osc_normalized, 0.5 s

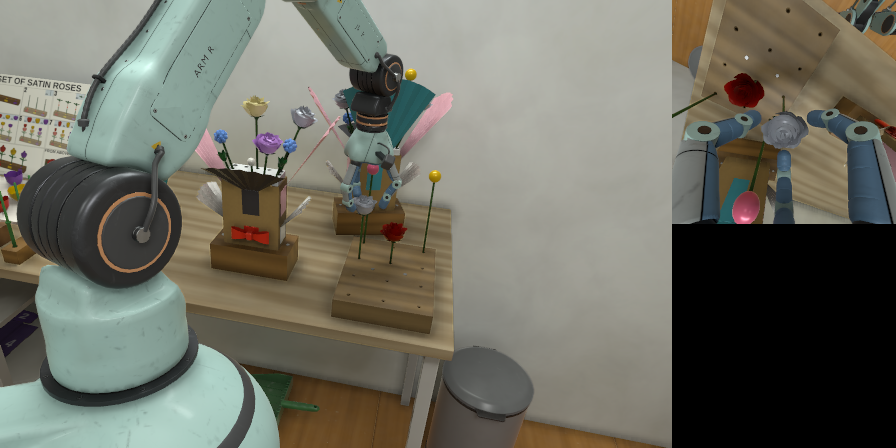R 310 -438 141, -1 0 -100, 50 87 -1, 59, tips 0 -38 147, 33 19 146, -32 19 147. Base. Camera -524 -73 570, 83 -31 -47, -31 -95 7

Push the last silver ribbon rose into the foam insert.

[-0.001, -0.002, -0.029, 0.000, 0.000, 0.000, 0.35, 0.000, 0.052, 0.000, -0.044, -0.025, 0.000, 0.047, -0.027, 0.001, 0.000, 0.000, 0.000]
